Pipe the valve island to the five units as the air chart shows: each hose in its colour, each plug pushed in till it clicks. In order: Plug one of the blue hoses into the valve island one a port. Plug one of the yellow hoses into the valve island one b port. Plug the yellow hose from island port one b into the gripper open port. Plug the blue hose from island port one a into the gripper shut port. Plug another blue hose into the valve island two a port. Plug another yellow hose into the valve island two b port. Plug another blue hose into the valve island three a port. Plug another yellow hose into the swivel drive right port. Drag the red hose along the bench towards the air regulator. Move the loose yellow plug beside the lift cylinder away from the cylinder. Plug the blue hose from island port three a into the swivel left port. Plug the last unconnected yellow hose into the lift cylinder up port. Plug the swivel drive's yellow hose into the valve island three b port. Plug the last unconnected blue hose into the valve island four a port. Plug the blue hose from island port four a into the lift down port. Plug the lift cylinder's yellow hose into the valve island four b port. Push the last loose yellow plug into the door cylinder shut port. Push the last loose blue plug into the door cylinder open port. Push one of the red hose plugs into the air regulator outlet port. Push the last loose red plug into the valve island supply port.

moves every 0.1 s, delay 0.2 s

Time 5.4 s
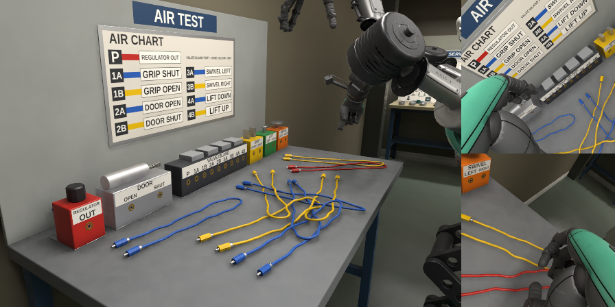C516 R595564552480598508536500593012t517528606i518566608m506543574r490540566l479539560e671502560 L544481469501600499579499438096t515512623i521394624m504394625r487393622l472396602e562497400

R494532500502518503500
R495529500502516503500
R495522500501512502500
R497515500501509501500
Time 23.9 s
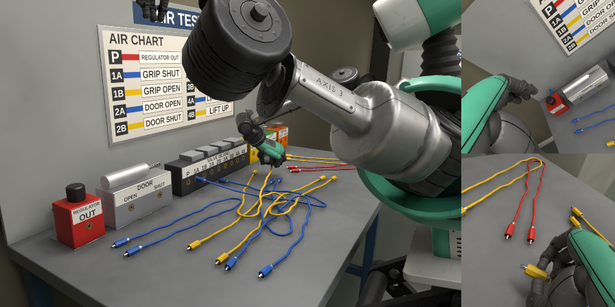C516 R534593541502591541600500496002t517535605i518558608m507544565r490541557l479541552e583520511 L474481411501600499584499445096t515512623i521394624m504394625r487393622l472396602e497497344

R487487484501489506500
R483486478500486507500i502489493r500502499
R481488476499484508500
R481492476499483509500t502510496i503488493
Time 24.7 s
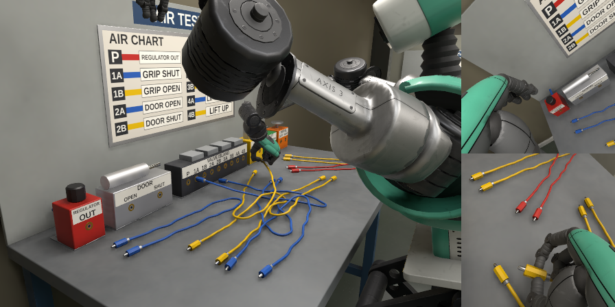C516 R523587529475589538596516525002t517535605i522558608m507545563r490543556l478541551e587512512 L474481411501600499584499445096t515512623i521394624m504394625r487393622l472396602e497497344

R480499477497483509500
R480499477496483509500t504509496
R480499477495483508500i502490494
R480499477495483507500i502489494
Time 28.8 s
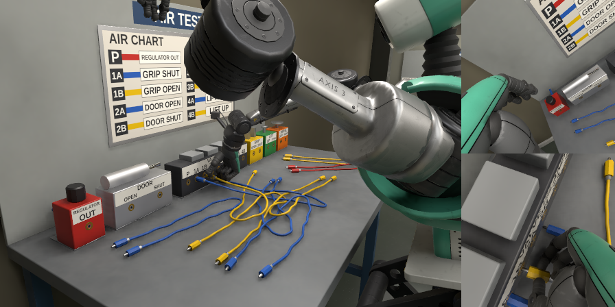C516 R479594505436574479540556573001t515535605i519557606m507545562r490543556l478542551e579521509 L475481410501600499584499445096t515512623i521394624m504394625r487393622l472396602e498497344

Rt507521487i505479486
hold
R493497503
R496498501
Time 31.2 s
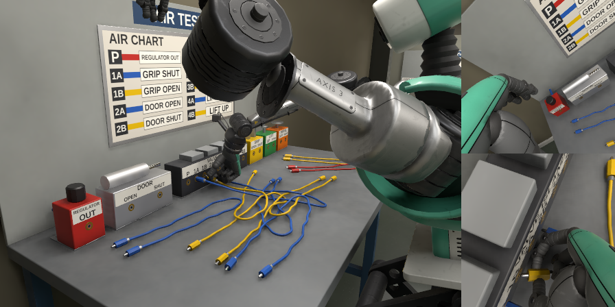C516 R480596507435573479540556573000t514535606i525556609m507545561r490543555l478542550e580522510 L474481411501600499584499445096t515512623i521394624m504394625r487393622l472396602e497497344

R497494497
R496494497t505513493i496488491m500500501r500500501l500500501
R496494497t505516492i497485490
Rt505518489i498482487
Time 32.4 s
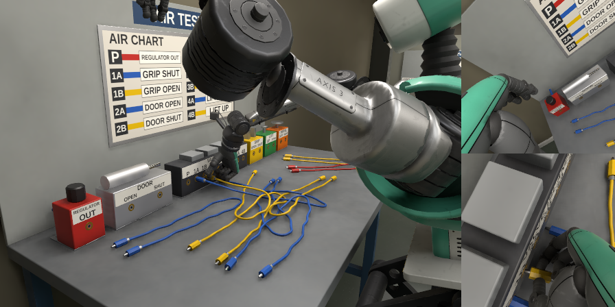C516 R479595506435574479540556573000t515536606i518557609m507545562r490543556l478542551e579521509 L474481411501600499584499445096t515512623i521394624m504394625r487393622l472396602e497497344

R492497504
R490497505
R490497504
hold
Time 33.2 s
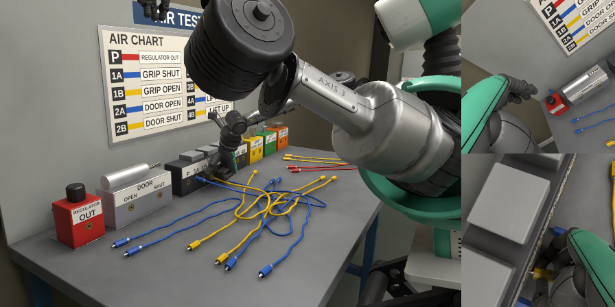C516 R477595507436574479541556572000t512537604i518557608m507545562r490543556l478542551e578522508 L475481410501600499584499445096t515512623i521394624m504394625r487393622l472396602e498497344

R495495499
R492495500
R489495502
R487495504
R486495505
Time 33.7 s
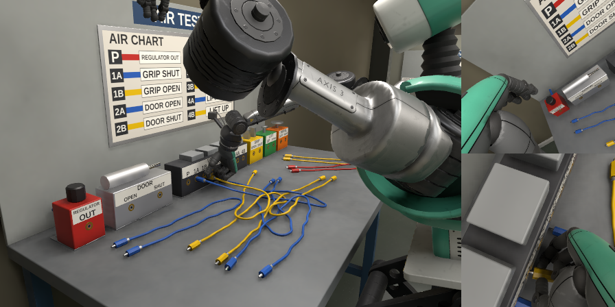C516 R477595507436574480541556572000t512537604i518558608m507545562r490543556l478542551e578522508 L474481411501600499584499445096t515512623i521394624m504394625r487393622l472396602e497497344

hold
hold
R488495504
hold
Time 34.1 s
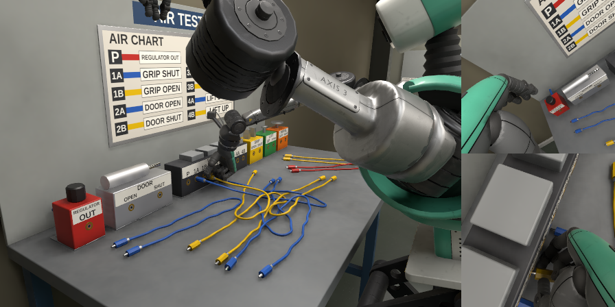C516 R476594507436574479541556572000t510538603i518558608m507545562r490543556l478542551e577523507 L475480410501600499584499445096t515512623i521394624m504394625r487393622l472396602e498497344

Rt511521488i506475483
Rt510515493i504482488m500500502r500499502l501499501
Rt507501500i501496496m500499507r500498505l501498504
Rt505492502i499507499r500496507l501496506
Rt505490502i499508499m500499509r500498507l501498507
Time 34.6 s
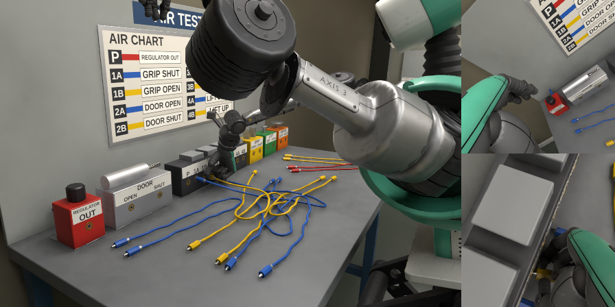C516 R476594507436574480541556572000t509538603i518558608m507545563r490543556l478542551e577523507 L475480410501600499584499445096t515512623i521394624m504394625r487393622l472396602e497497344

Rt505489503i499507501m499500507
Rt503495502i499505501m499499506r500501503
Rm499500505r500500502l500500501
Rt500501500i499503501m500500505
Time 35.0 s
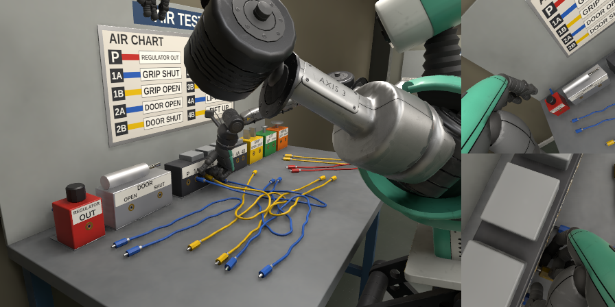C516 R475593506436574479541556572013t517527606i517566607m506544572r490540565l479539559e576522507 L475481410501600500584499445096t515512623i521394624m504394625r487393622l472396602e497497344

Rm500501504
R495500506
R499500504i500502502
R503501501
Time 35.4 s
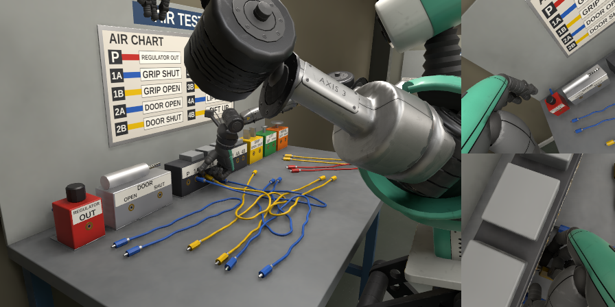C516 R475593506436574479541556572013t517527607i517567607m506543575r490540566l479539559e576522506 L475481410501600500584499445096t515512623i521394624m504394625r487393622l472396602e497497344

R506501497e505494503
R509500493m500501501
R511499490i500498500m500501500
R510499491i500498499
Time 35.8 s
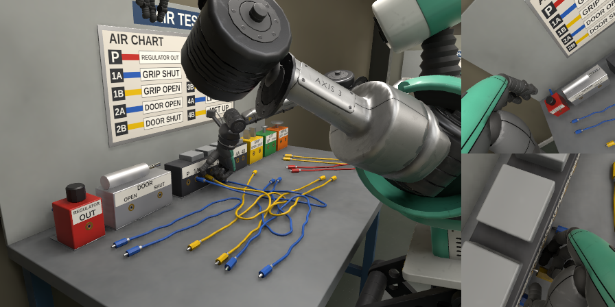C516 R476593506435573479540556573014t517527607i517569609m506544577r490540566l479539559e577521508 L474481411501600499584499445096t515512623i521394624m504394625r487393622l472396602e497497344

R506498495i500498499m500500499
Ri500498499m500499498
Ri500498499
Ri500498499
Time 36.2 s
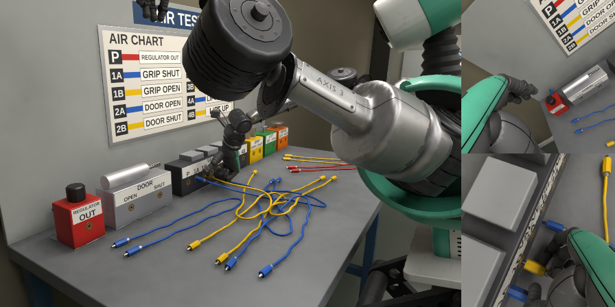C516 R479593503435573479540556573014t517527607i517568608m506544576r490540566l479539559e579519509 L474481411501600499584499445096t515512623i521394624m504394625r487393622l472396602e497497344

Ri500498499
hold
hold
R500499499
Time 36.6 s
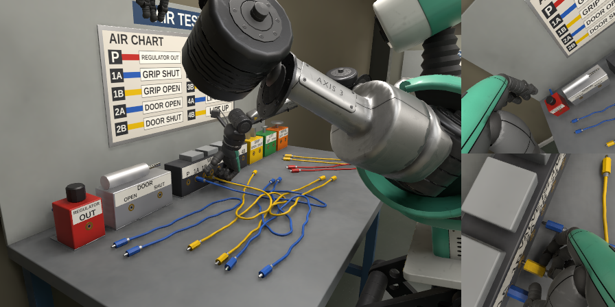C516 R479593503435573479540556573012t517528607i517567608m506543575r490540566l479539559e580519509 L474481411501600499584499445096t515512623i521394624m504394625r487393622l472396602e497497344

hold
R500499499
hold
hold
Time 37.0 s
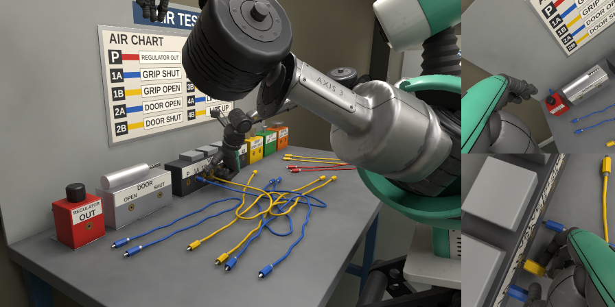C516 R479593503435573479540556573012t517528607i517566607m506543575r490540566l479539559e579519509 L474481411501600499584499445096t515512623i521394624m504394625r487393622l472396602e497497344

R506502498t500505500i500500501
R511504496500501500500i500500501
R509504497
Ri500500499
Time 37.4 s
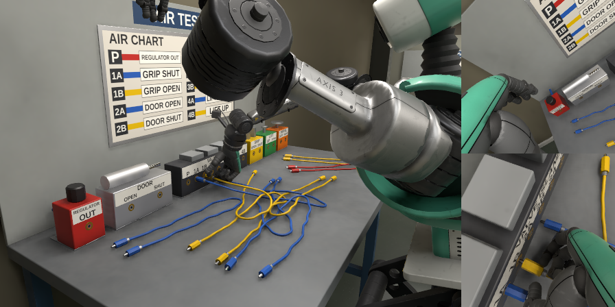C516 R481593502435573479540556573010t517530607i517567608m506543575r490540566l479539559e580519509 L474481411501600499584499445096t515512623i521394624m504394625r487393622l472396602e497497344

R501500500500501500500i500500499
Rt500501500
R500500500501500501500t500502500
hold
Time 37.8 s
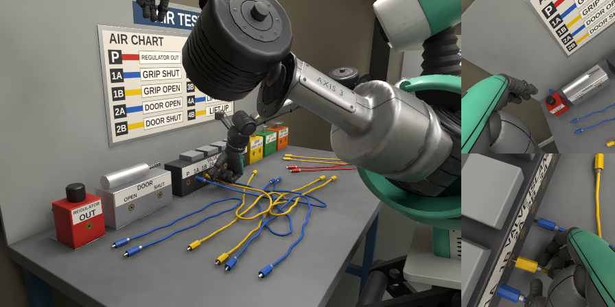C516 R482594502435573480541556572008t517533607i517567608m506543575r490540566l479539559e581519510 L474481411501600499584499445096t515512623i521394624m504394625r487393622l472396602e497497344

hold
R500499500500501500500t500501500
hold
R498499501
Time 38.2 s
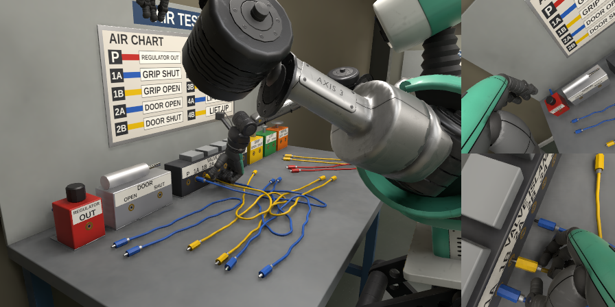C516 R482594502434573481540556573006t517534607i517567608m506543575r490540566l479539559e581519510 L474481411501600499584499445096t515512623i521394624m504394625r487393622l472396602e497497344

R497500502t500498500
R495500503t501503497i501494498m500500498r500500499l500500499
R494499504t502511493i503486494m500500497r500500497l500500498
R494499504500500501500t503520487i504479488m500500497l501500497
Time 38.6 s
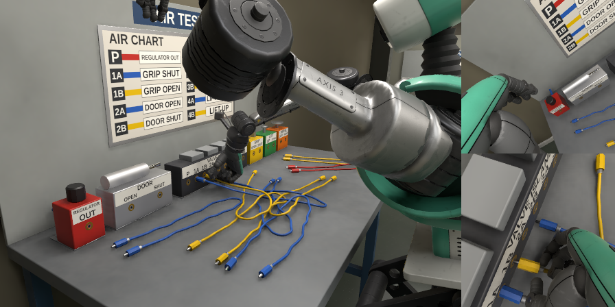C516 R481594502434573481541556572006t517534607i517567608m506543575r490540566l479539559e581519510 L474481411501600499584499445096t515512623i521394624m504394625r487393622l472396602e497497344

Rt503518489i504482489m500500497r500500497
Rt503519489i503481489m500500497r500500497l501501497
R498498501m500500497r500500497
Ri504480488m500500497r500500497l500501498
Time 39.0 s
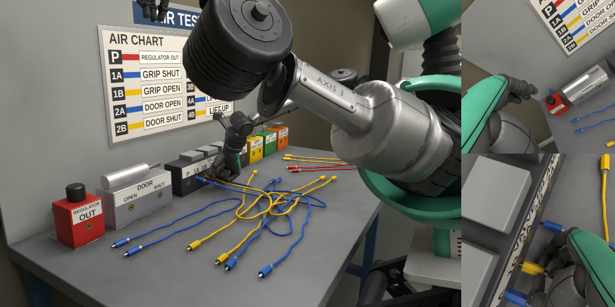C516 R480594503434573481541556572000t517539604i518562606m506543571r490540563l479539556e580520509 L474481411501600499584499445096t515512623i521394624m504394625r487393622l472396602e497497344

R499499501m500500497r500500497l500500498
R502499498t503517487m500500497l500500498
R506499496
R509499494m500500497r500501498l500501498
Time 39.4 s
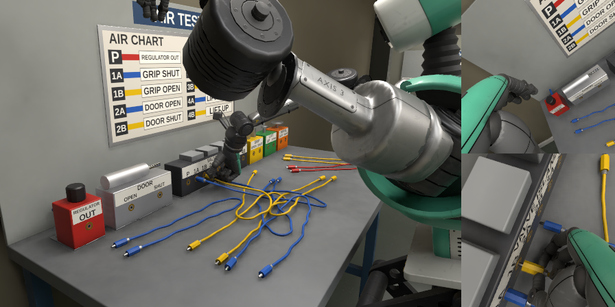C516 R480594503434573481541556572000t517540604i518563607m506543567r490540559l479540554e580520509 L474481411501600499584499445096t515512623i521394624m504394625r487393622l472396602e497497344

R510499494
hold
R502500498m500502499r499501499l500501499
hold
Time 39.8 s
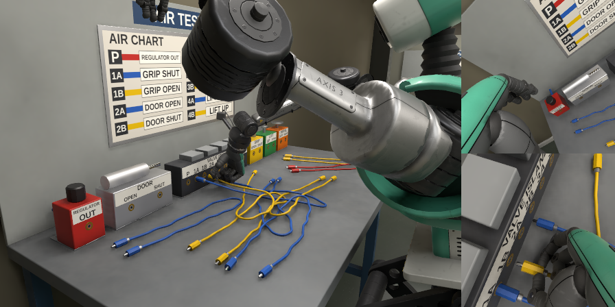C516 R483594501434572481541556572000t518539604i519563607m506543563r491541557l479541551e582519511 L474481411501600499584499445096t515512623i521394624m504394625r487393622l472396602e497497344

hold
R509500495r500502500
R517500489501500499500
R520500488505501496500
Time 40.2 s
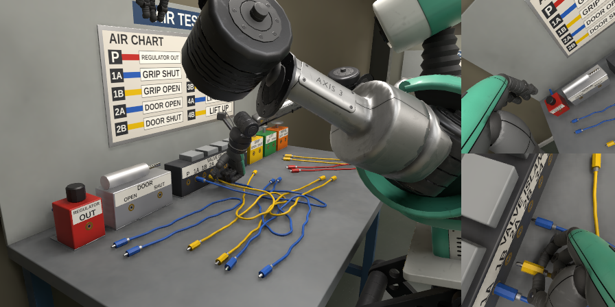C516 R483594501434572481541556572000t518539604i519563607m506545563r490541556l478542551e582519511 L474481411501600499584499445096t515512623i521394624m504394625r487393622l472396602e497497344

R517500488509502492500
R513501490511503489500e483489486
R510502492513503488500
R508502494513504488500
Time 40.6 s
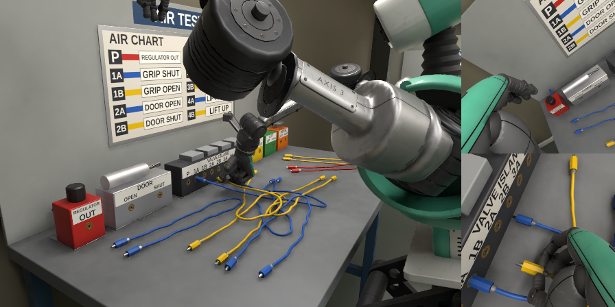C516 R491594496439578489546547576000t518539604i519563607m506545563r490543556l478542551e583517511 L474481411501600499584499445096t515512623i521394624m504394625r487393622l472396602e498497344

R508501494513504487500
R508501494513504487500
R508502494512504487500e479506480
R508507495511504488500e481514483
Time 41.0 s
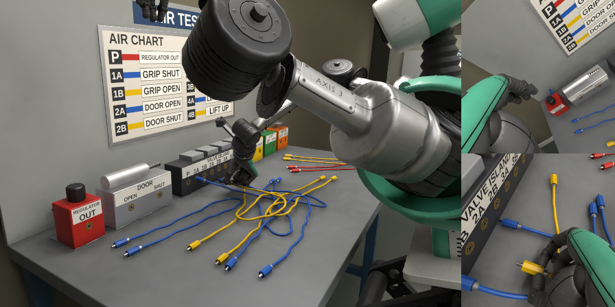C516 R495595495452587504555526579000t518539604i519562607m506545563r490543556l478542551e574514503 L474481411501600499584499445096t515512623i521394624m504394625r487393622l472396602e497497344

R507512495510504489500e482517483
R504516496506503493500
R501516498t503520487i504478486
R501511500
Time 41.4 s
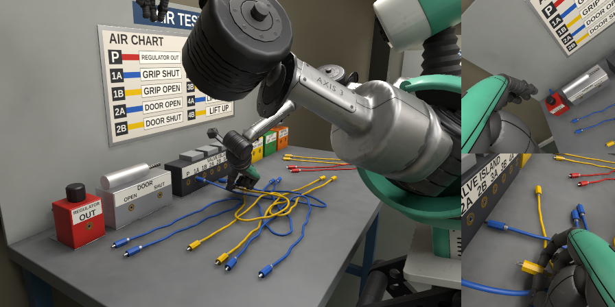C516 R499599493469593523562501578000t518539604i519563607m506545563r490543556l478542551e566518496 L474481411501600499584499445096t515512623i521394624m504394625r487393622l472396602e497497344

R501504500500500500500
R501501500
hold
hold
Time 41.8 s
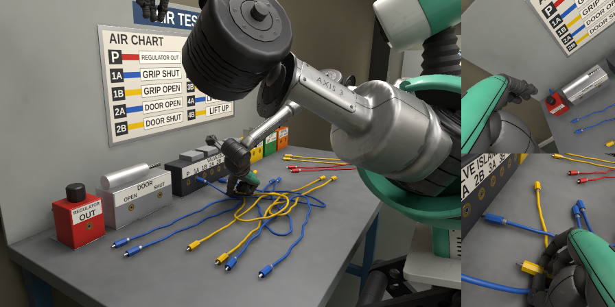C516 R499602493471593523563500578000t517539605i518562607m506545563r490543556l478542551e564521494 L474481411501600499584499445096t515512623i521394624m504394625r487393622l472396602e497497344

hold
hold
Rt504521486i505478486
hold
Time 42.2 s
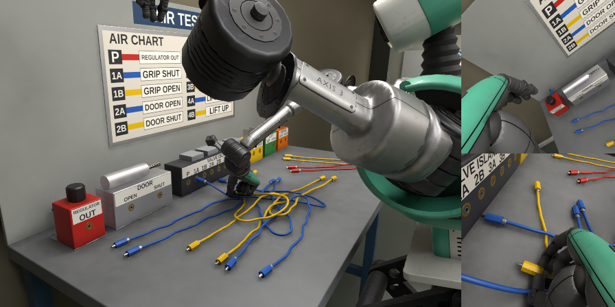C516 R499603493471593523563500578000t517539605i518562607m506545563r490543556l478542551e564521494 L474481411501600499584499445096t515512623i521394624m504394625r487393622l472396602e497497344

R500498500
R500490500
R500482500499500501500
R497479502496499505500
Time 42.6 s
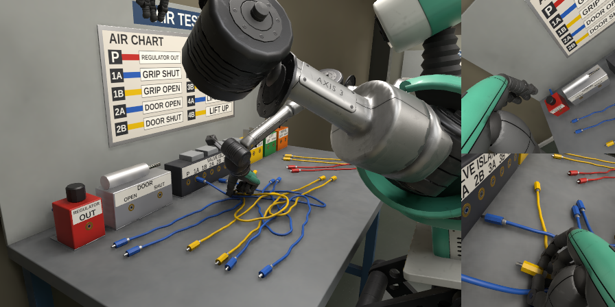C516 R499602493471593523563500578000t518539605i518561607m506545563r490543556l478542551e564521494 L474481411501600499584499445096t515512623i521394624m504394625r487393622l472396602e497497344

R494482505491498508500
R492488507488498511500
R491493507487499512500
R491496506487498512500
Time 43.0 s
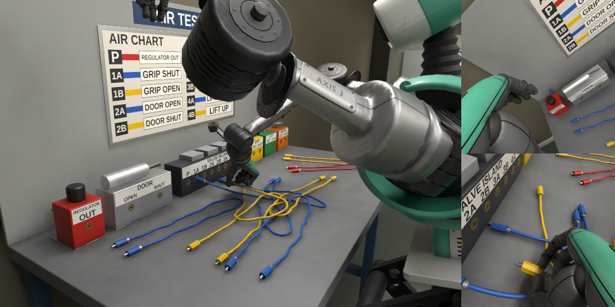C516 R498595494465592517561509579000t518539605i518561607m506545563r490543556l478542551e568517498 L474481411501600499584499445096t515512623i521394624m504394625r487393622l472396602e497497344

R491496507486498511500
R492496507486498511500
R491496507486498511500
R490497507486498511500
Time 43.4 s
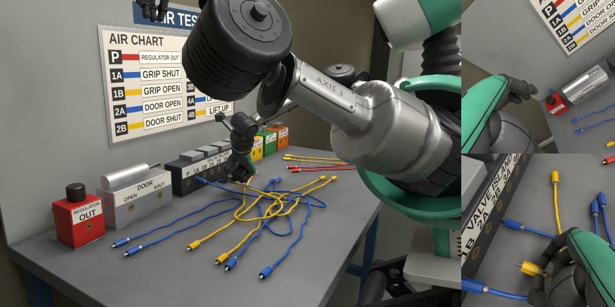C516 R493593496448586497555536575000t518539605i518561608m506545563r490543556l478542551e576517506 L474481411501600499584499445096t515512623i521394624m504394625r487393622l472396602e497497344

R489498507487499511500
R489502508492499507500
R488504508496499504500
R492504505
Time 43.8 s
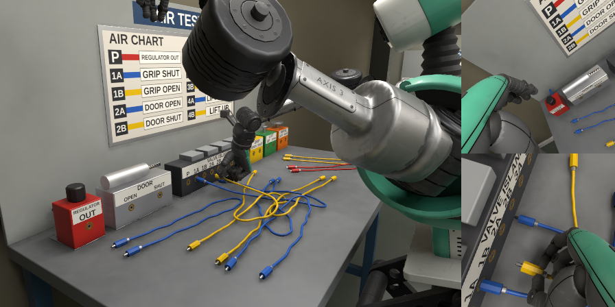C516 R488592498436575481547557567000t518539605i518561608m506545563r490543556l478542551e584520512 L474481411501600499584499445096t515512623i521394624m504394625r487393622l472396602e497497344

hold
hold
hold
hold
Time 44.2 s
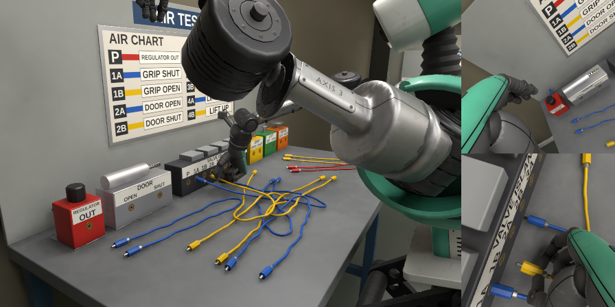C516 R485593500435573479545560566000t518539605i518561608m506545563r490543556l478542551e584522512 L474481411501600499584499445096t515512623i521394624m504394625r487393622l472396602e497497344

R496500502
R491501504
R490501504
R492500504
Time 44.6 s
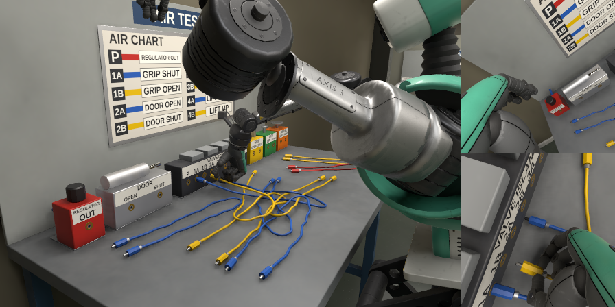C516 R484593501435573479545559567000t518539605i518561608m506545563r490543556l478542551e583522512 L474481411501600499584499445096t515512623i521394624m504394625r487393622l472396602e497497344

R495500504
R497499503
R497499502
R497498502
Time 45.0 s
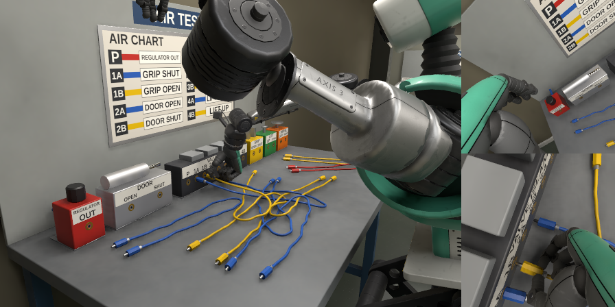C516 R481594503435573479545559566000t518539605i518561608m506545563r490543556l478542551e581523511 L474481411501600499584499445096t515512623i521394624m504394625r487393622l472396602e497497344

hold
hold
R498499502
R497498504
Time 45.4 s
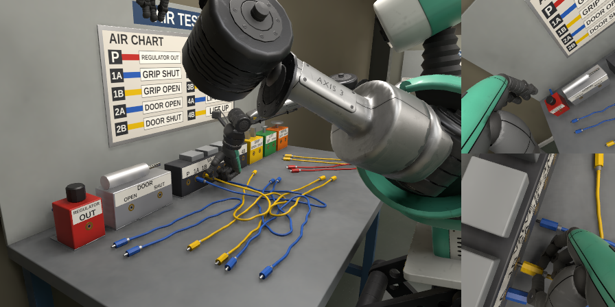C516 R480593503435573479545559566000t518539605i518562608m506545563r490543556l478542551e580523510 L474481411501600499584499445096t515512623i521394624m504394625r487393622l472396602e497497344

R495498505
R494498505
R492499506
R491499507
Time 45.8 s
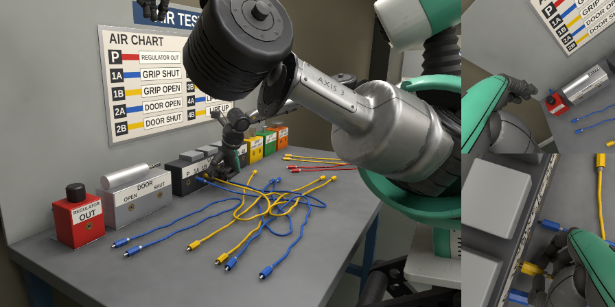C516 R480593504435573479545559566000t517539605i518562608m506545563r490543556l478542551e580524510 L474481410501600499584499445096t515512623i521394624m504394625r487393622l472396602e498497344

hold
hold
R494499504
hold
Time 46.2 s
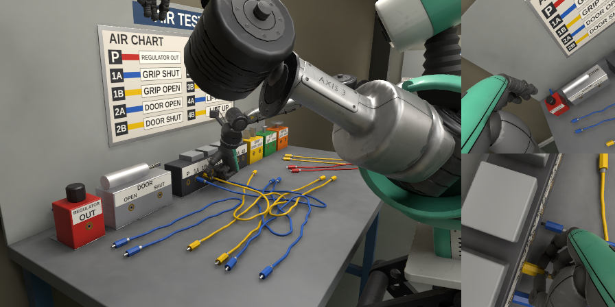C516 R479593504435573479546559566000t516539605i518562608m506545563r490543556l478542551e579524509 L475481410501600500584499445096t515512623i521394624m504394625r487393622l472396602e498497344

hold
R499500501
R503500499
R503500498500500500500
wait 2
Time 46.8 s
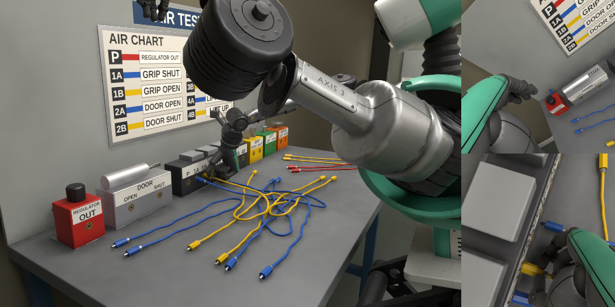C516 R479593504435573479545560566000t517539605i518562608m506545563r490543556l478542551e579524510 L474481411501600499584499445096t515512623i521394624m504394625r487393622l472396602e497497344

Rt503517489i504482489
R501500499501501501500t501506497i501493497
Rt500499500i500501500
R502498499t500499500
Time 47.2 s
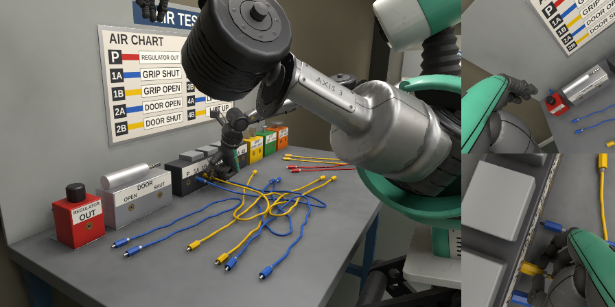C516 R479593504435573479545559566000t517539605i518561608m506545563r490543556l478542551e579524510 L474481411501600499584499445096t515512623i521394624m504394625r487393622l472396602e497497344

R505492499t500498500i500502500
R510485498499500499500t500497500i500502500
R520479492t499493501i499505499m500499502r500499501l500499501
R530477485500500499500t499490499i499509499m500499505r500500503l501497503e522482511
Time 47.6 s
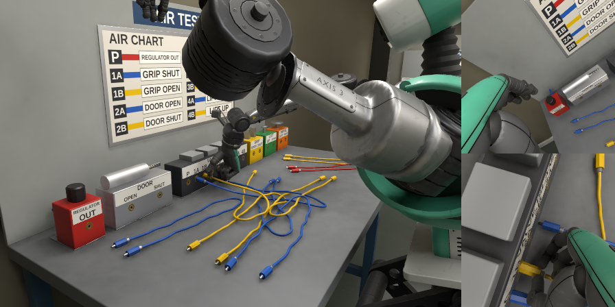C516 R480592504434573480546559566002t517537606i518563608m506545563r490543556l478542551e580523510 L474481411501600499584499445096t515512623i521394624m504394625r487393622l472396602e497497344

R536479486503504497500t499490500i499506499m500500506r500498506l500499504e521481509
R536484493505509495500t500492500m500500506r500499503l500499503e513483504
R528492503507513492500t500495501m500500506r500497504l500500505
R518499512508515491500m500499505r500498503
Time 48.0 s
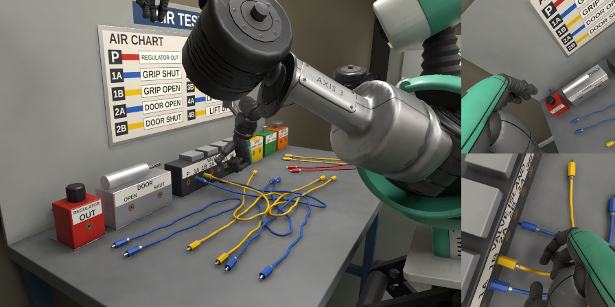C516 R491583500435574482548558566015t517527605i517571607m506544567r490542559l479539553e588517514 L474481411501600499584499445096t515512623i521394624m504394625r487393622l472396602e497497344

R513503517508516490500l501500504
R511503518507517490500r500500502
R512502518506517489500
R512502518506516489500r500501501
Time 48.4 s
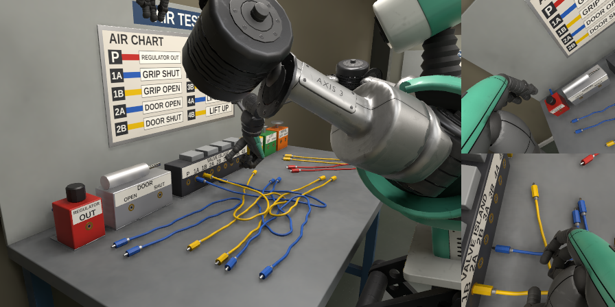C516 R500582504443582503566545560020t517523606i517571607m506544574r490539564l478539558e587513513 L474481411501600499584499445096t515512623i521394624m504394625r487393622l472396602e497497344

R511503518506516489500r500501501
R511503518505516489500
R511503518504516488500
R510502519503516488500
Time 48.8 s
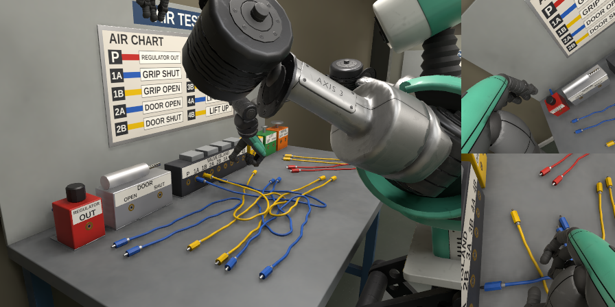C516 R506583512459588522585528545020t517522606i517571607m506544574r490540565l479539559e581513509 L474481411501600499584499445096t515512623i521394624m504394625r487393622l472396602e497497344

R511503520503516488500
R512505521502516489500
R515510526501514491500
R518515530501510493500
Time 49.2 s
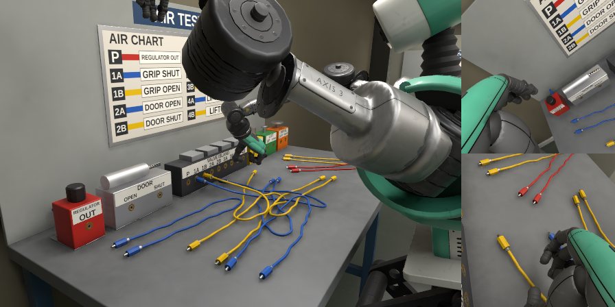C516 R511585521481592533596511525020t517522606i517571607m506544574r490540566l479539559e575517505 L474481411501600499584499445096t515512623i521394624m504394625r487393622l472396602e497497344

R517516527501505496500
R512512519
R507507510
hold
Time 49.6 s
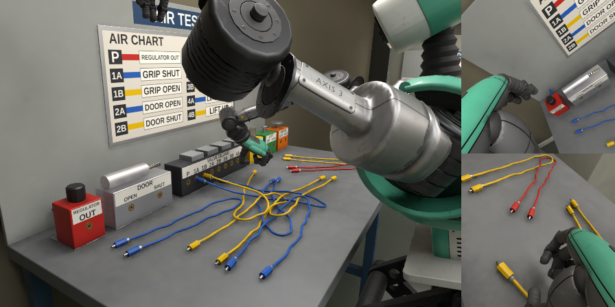C516 R517589531495593536599501511020t517522606i517571607m506544574r490540566l479539559e573522504 L474481411501600499584499445096t515512623i521394624m504394625r487393622l472396602e497497344

hold
hold
R498506508500501500500t500499500i500501500
R497513516
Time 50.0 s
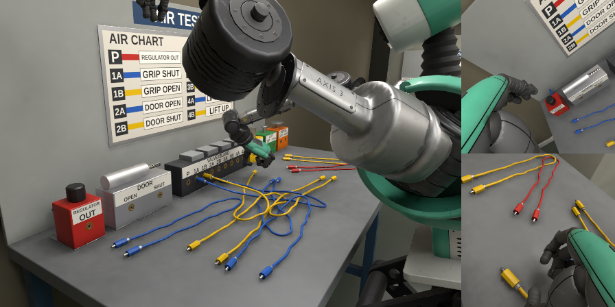C516 R520592534496593536599500511020t517522606i517571607m506544574r490540566l479539559e575523506 L474481411501600499584499445096t515512623i521394624m504394625r487393622l472396602e497497344

R496520520
R496521518
R498520511
R500515504
